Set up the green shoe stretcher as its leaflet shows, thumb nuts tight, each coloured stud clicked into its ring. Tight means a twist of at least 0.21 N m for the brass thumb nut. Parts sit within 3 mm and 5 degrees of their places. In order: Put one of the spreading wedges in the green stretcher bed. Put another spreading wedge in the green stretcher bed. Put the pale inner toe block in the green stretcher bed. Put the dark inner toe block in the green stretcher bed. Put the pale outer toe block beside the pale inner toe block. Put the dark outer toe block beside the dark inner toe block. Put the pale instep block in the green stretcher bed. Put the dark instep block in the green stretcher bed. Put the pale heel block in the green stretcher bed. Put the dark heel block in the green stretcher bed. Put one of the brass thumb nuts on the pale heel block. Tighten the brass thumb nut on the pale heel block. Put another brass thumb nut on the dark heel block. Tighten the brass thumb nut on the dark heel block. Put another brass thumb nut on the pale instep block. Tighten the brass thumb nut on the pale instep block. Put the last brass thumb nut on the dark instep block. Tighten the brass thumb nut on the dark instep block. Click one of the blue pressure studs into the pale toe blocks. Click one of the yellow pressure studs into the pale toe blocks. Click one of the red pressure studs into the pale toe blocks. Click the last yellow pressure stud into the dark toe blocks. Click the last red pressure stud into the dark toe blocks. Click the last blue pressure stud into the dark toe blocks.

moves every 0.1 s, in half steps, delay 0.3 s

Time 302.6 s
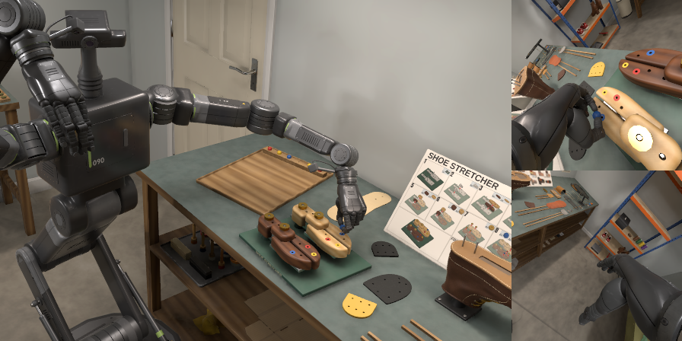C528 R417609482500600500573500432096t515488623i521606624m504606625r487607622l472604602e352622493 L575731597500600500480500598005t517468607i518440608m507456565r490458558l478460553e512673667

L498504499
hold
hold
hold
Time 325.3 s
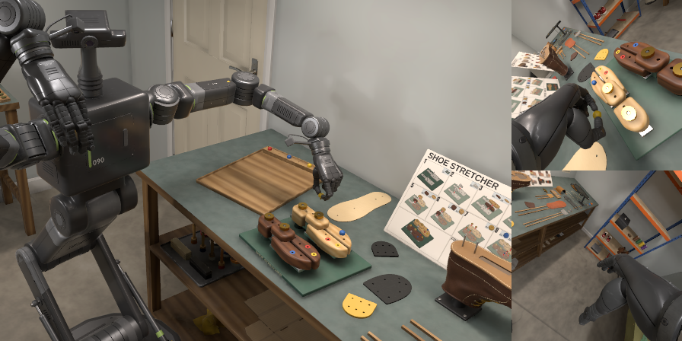C528 R417609483500600500573500432096t515488623i521606624m504606625r487607622l472604602e352622493 L563723622500600500463500593005t518468607i518440608m507456565r490458558l478459552e501665693

L523502372498530499500i501508496l500499499
L518516399501524498500t500494497
L512532435501514498500
L504536470501506498500
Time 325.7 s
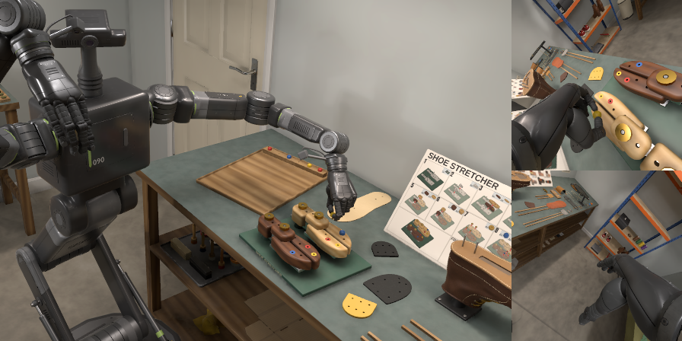C528 R417609483500600500573500432096t515488623i521606624m504606625r487607622l472604602e352622493 L568723598500600500481500598005t518468607i518440608m507455564r490457557l479459552e510670674

hold
L499504502498500499500t500496498i501506497m500500499
L499498502t500498499i501504498m499500500
Lm500500501r500500501l501501501
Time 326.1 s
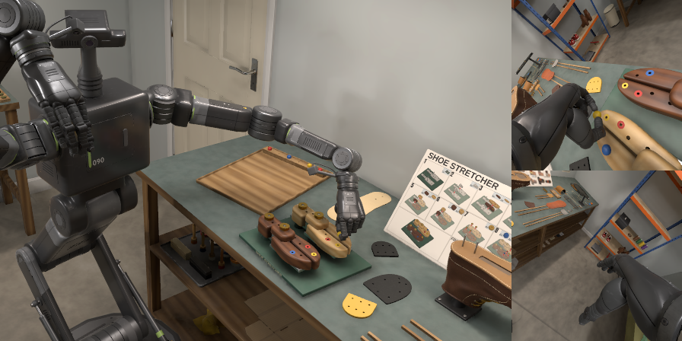C528 R417610482500600500573500432096t515488623i521606624m504606625r487607622l472604602e351622493 L571729582500600501493499600005t518468607i518440608m507455563r489457556l478458551e513674655

L498498499m500501502
L494504501m500501502r500501502
L493510502
L493514502
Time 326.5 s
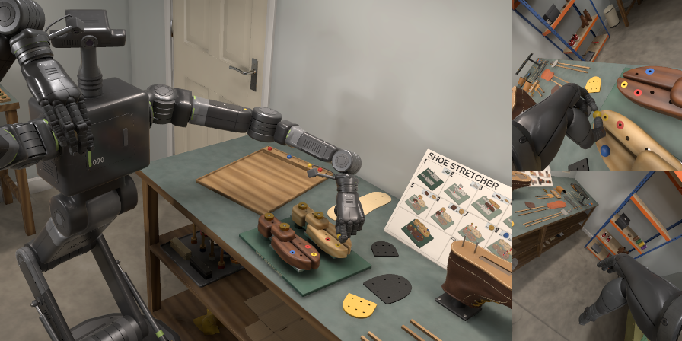C528 R417609483500600500573500432096t515488623i521606624m504606625r487607622l472604602e351622493 L571729582500600500493500600006t518468607i518440608m506455563r490457556l478458551e513674655

L496512502
L497510500
L500506500
L500504500
